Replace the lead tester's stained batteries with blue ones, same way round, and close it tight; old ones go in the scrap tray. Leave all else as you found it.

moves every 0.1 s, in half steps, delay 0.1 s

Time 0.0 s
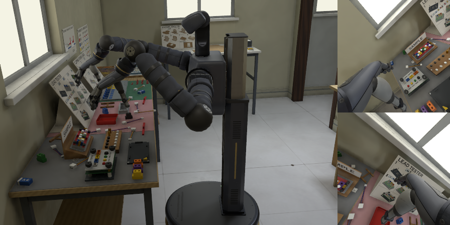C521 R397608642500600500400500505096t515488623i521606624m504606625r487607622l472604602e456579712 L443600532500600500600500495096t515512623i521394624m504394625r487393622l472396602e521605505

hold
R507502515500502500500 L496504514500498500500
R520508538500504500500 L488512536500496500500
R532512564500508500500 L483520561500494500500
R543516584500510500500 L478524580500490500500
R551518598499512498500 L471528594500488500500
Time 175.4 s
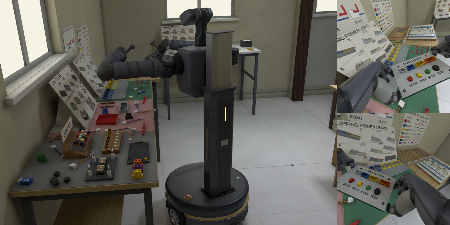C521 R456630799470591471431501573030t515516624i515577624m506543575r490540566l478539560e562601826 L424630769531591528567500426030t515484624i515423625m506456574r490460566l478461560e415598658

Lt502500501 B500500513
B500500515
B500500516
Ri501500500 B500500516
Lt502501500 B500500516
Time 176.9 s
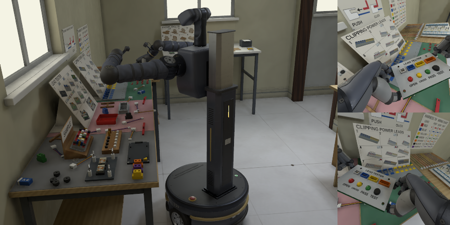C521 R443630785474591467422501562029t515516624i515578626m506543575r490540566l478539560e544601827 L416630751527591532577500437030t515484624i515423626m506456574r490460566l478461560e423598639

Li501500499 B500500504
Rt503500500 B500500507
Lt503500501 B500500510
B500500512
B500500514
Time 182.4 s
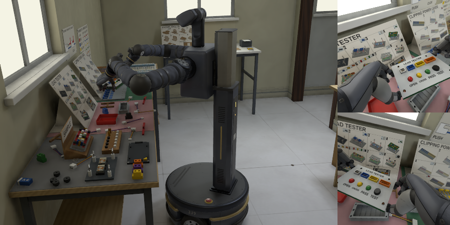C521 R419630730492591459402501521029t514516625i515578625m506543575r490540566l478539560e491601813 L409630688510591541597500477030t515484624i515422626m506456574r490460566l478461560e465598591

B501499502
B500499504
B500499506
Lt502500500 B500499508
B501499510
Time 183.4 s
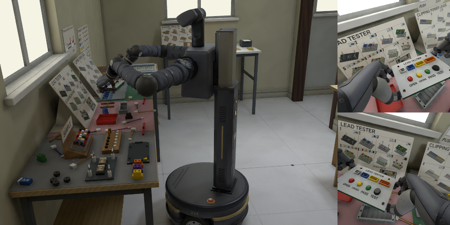C521 R418630721494591458401500514029t515516625i515578626m506543575r490540566l478539560e484601809 L411630679507591542599500484030t515484624i515422625m506456574r490460566l478461560e472598586

B501499516
B501499516
B500499515
B500499513
Ri501500499 B500499511
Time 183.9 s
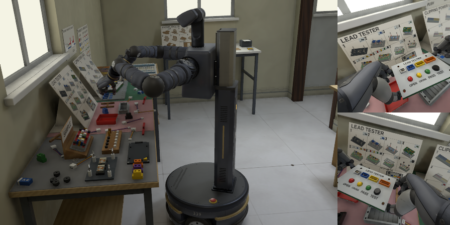C521 R417630713497591458400501508029t515516625i515578626m506543575r490540566l478539560e478601805 L413630670505591542599500490030t515484624i515422626m506456574r490460566l478461560e480598581

Li501500500 B501499509
Lt502501501 B501499506
B501499504
Rt502500499 Li501501499 B500499503
Lt502500500 B500499505
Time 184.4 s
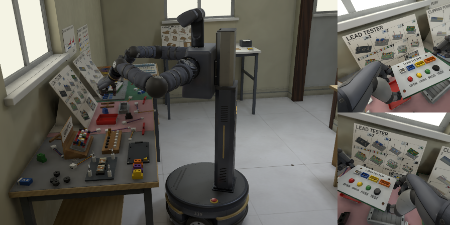C521 R416630710498591458400501506029t515516625i515578625m506543575r490540566l478539560e475601803 L413630667504591542600500492030t515485625i515422626m506456574r490460566l478461560e483598579

B500499506
Li501500500
Rt502499501i501500501
hold
Li501499501
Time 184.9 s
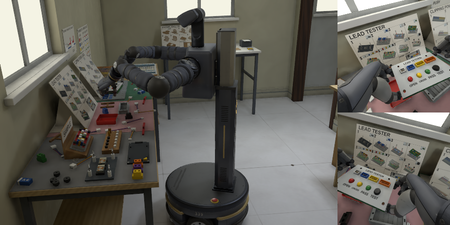C521 R416630708498591458400500505030t515516624i515578625m506543575r490540566l478539560e473601801 L414630665503591542600499494030t515484625i515423625m506456574r490460566l478461560e485598579

hold
Rt503500500 Lt502499499
hold
Li501500500
hold
hold
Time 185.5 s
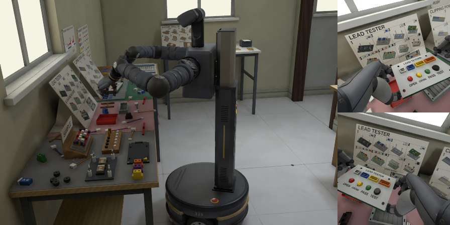C521 R416630709498591458400501505029t515516624i515578626m506543575r490540566l478539560e474601802 L414630665503591542600500493029t515483624i515422626m506456574r490460566l478461560e485598579

R498502510 L495502519t502501501 B500500500
R490508526500500500500 L489506534500502500500i501501500
R485512541499502498500 L482512551500504500500
R482516554 L477516560
R478520562498502501500 L473518571500504500500
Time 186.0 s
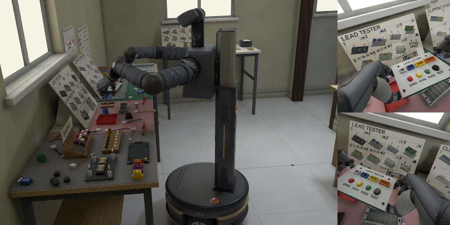C521 R414632716499591458400501506029t515516624i515577626m506543575r490540566l478539560e476602805 L411633673504591542600499492030t515484625i515422625m506456574r490460566l478461560e479596581

R476522571498504501500 L469522579
R472524577 L466524585501504502500t502500500
R469524579500502500500 L464524589501506502500e427478565
R471526578500502500500 L466524588e429480574
R474528576500504500500 L468526583501504502500
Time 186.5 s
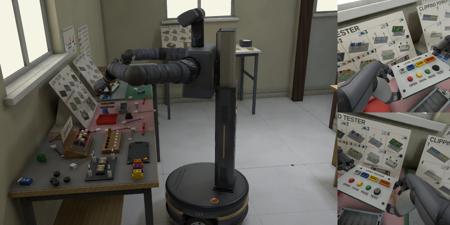C521 R406639737497591458400501509029t515516624i515577626m506543575r490540566l478539560e483607816 L402639694506591541599499489030t515484625i515423625m506456574r490460566l478461560e460590596

R480540561t502500501 L475538570
R485552541 L482552551
R492560519i501501499 L492560528
R497560503t502500500 L499562511
R502556496 L501556504
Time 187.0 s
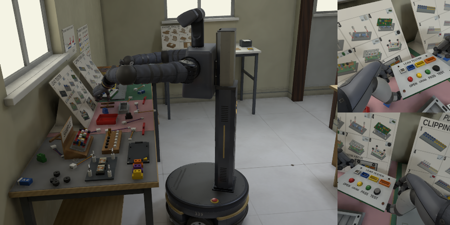C521 R402653750497591458401501511029t515516625i515578625m506543575r490540566l478539560e489613821 L396653707506591541599499487030t515484625i515423625m506456574r490460566l478461560e448592609

R502550496 L503548503
R502538496 L503538503
R501526494498500501500i500500501 L501526504500502500500
R501518494 L501518504t502500499
R502514496 L503512503
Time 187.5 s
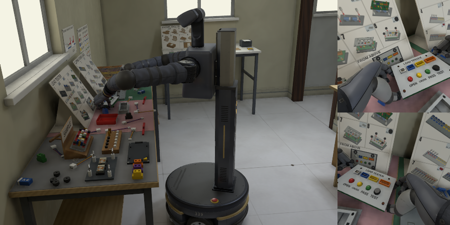C521 R401664750496591458401501511029t515516625i515578625m506543575r490540566l478539560e489619820 L396664707506591541599499487030t515484625i515423625m506456574r490460566l478461560e447598611

R502506496t502500499 L501506504e498498501
R501500494i501500500 Le498496501
hold
Lt502500501i500499500
R502500496 L501502502
R501500502 L502502496r499500501
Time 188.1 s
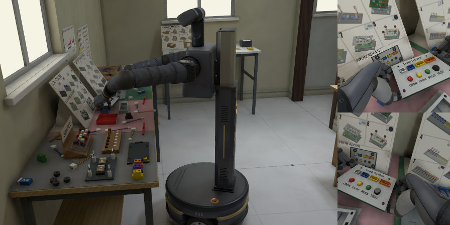C521 R402665750496591458401501511029t515516624i515578625m506543575r490540566l478539560e490620820 L396665707506591541599499487030t515484624i515422625m506456574r490460565l478461560e446598611

R501500507t502499501 L501502492
R500496510i500499501 L498498488
R502492512 L498490488
R502478509t499500500i500499500 L499472493t499500500i500501500
R501462504i500500499 L501454494
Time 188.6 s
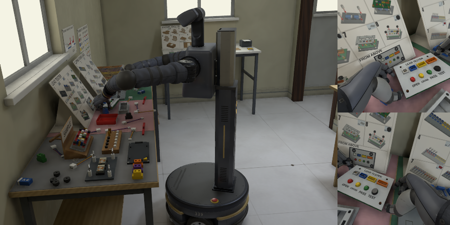C521 R402665751496590458401501511030t517515625i515578626m506543575r490540566l478539560e491619821 L396665704506591541599499487030t517484624i515422625m506456574r489460566l478461560e448598609

R501448504 L501440492r501500500
R503440510 L501428489498498501500
R509426521503502500500 L517414499488496502500t499495499i500505499m500500499r500500499l501500499e507450502
R521418532507506499500 L540406514473492502500t500498500i500502500m500500501r499500500e494430528
R551430549513514497500 L563414533458488503500t500496500i500504500m500500499r500500499e479416566
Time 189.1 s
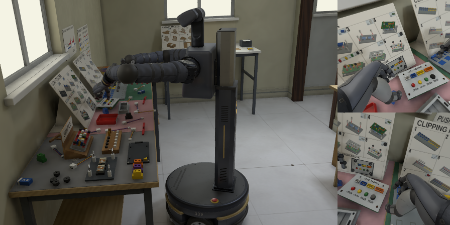C521 R403648755495591459401501512030t516515625i515578625m506543575r490540566l478539560e492612824 L399645703504593536599500489026t515482624i515425625m506456574r490460566l479461560e450589607

R577448566520520496500 L575432544451486504500t500501500i500499500m500500501r500500501e472410598
R588462573525524495500 L567450541456488503500
R588464573525524493500 L548464530466490502500t500501500i500499500
R587464571525524490500 L524482514480494501500
R587464571525524490500 L508496504
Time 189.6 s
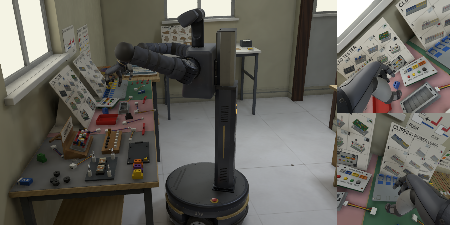C521 R425635774493598479405500532030t516515624i515578625m506543575r490540566l478539560e505601834 L414630711499600501600501500026t515482624i515425625m506456575r490460566l479461559e445569628

R582468565522524489500
R574470559520522489500
R559476550517516489500
R543484537514512491500
R524492519
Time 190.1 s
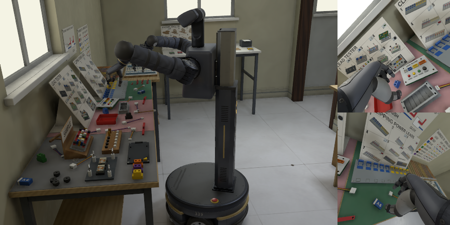C521 R444627791498600498413500550030t516515624i515578625m506543575r490540566l478539560e517594840 L415630711500600500600500500026t515482624i515425625m506456575r490460566l479461559e445568630

hold
hold
hold
B500500497
B500500488
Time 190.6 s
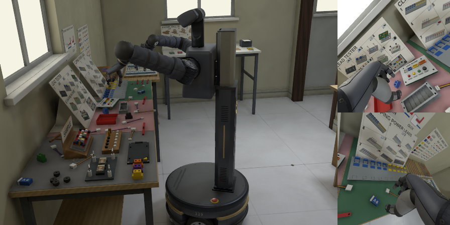C521 R446626792500600500414500551030t516515624i515578625m506543575r490540566l478539560e519594841 L415630711500600500600500500026t515482624i515425625m506456575r490460566l479461559e445568630

B500500475
B500500462
R501500504 L501498504 B500500451
R503500503 B500500442
B500500434
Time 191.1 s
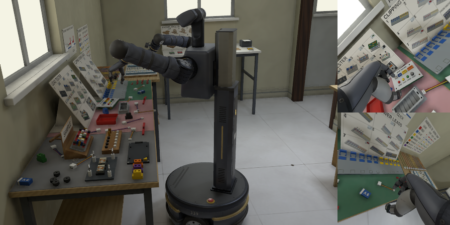C521 R458626805500600500422500562030t516515624i515578625m506543575r490540566l478539560e534594843 L416630728500600500599500487026t515482624i515425625m506456575r490460566l479461559e438568642

L501500502 B500500429
R501498502500502500500 B500500426
B499500425
B499500426
B500500430
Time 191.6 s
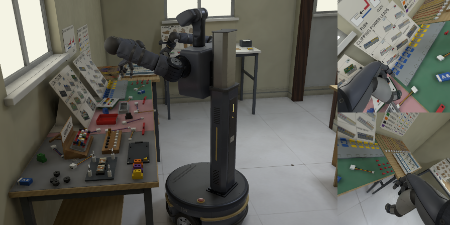C521 R490626826500600500442500582030t516515624i515578625m506543575r490540566l478539560e572594842 L428630764500600500592500460026t515482624i515425625m506456575r490460566l479461559e425568674

B500500437
B500500445
R499500498 B500500455
B500500466
R497500497 L497500497 B499500479
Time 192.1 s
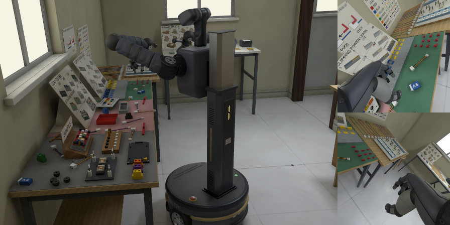C521 R517626836500600500461500592030t516515624i515578625m506543575r490540566l478539560e602594833 L443630788500600500581500442026t515482624i515425625m506456575r490460566l479461559e421568703

hold
R496500498500498500500 L497500497
hold
hold
hold
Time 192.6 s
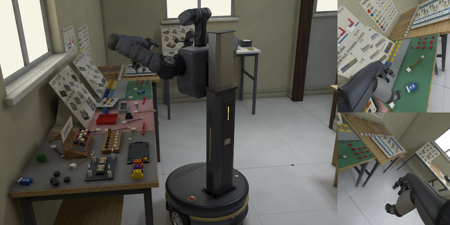C521 R519626836500600500462500593030t516515624i515578625m506543575r490540566l478539560e607594831 L445630790500600500580500440026t515482624i515425625m506456575r490460566l479461559e421568708

hold
hold
L486522493500502500500
L476548486
L480572488500502500500
L492582496
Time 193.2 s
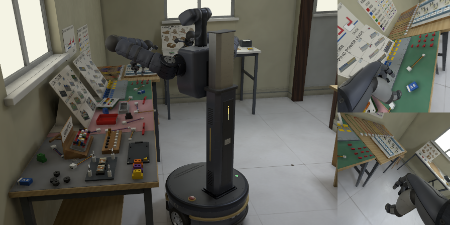C521 R520626836500600500462500593030t516515624i515578625m506543575r490540566l478539560e607594831 L443635788500600500579500439026t515482624i515425625m506456575r490460566l479461559e420571706

L500576500
L501558502
L500532500
hold
hold
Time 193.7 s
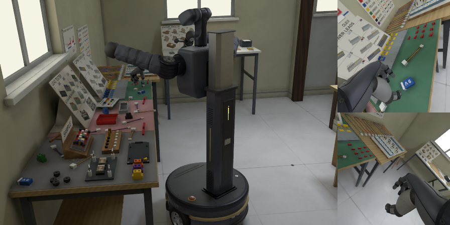C521 R519626836500600500462500593030t516515624i515578625m506543575r490540566l478539560e607594831 L442652788500600500579500439026t515482624i515425625m506456575r490460566l479461559e417579709

L502500499
L501504502
L508518509
L514532517
L514540517
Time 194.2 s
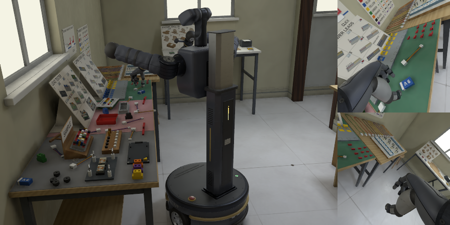C521 R519626836500600500462500593030t516515624i515578625m506543575r490540566l478539560e607594831 L442654789500600500579501439026t515482624i515425625m506456575r490460566l479461559e418580710

L510540512e507514528
L504536505
L501530502t500496500i500503500
L500518500t500488500i500511500
L500506500500498500500i500511500
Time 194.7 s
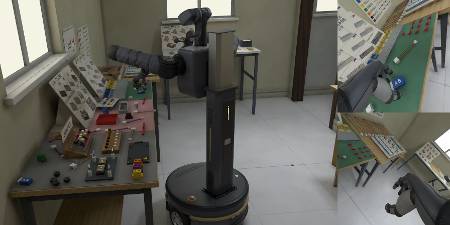C521 R519626836500600500462500593030t516515624i515578625m506543575r490540566l478539560e607594831 L445664791500600500579500439025t515481624i515425625m506456575r490460566l479461559e419585716

Lt500490500i500511500
Lt500498499i500503499m500500499r500500499
Lt500493498i501508497m500500497r500500497l500500498
Lt501487496i502513496
L500496500m500500497r500500497l501500497
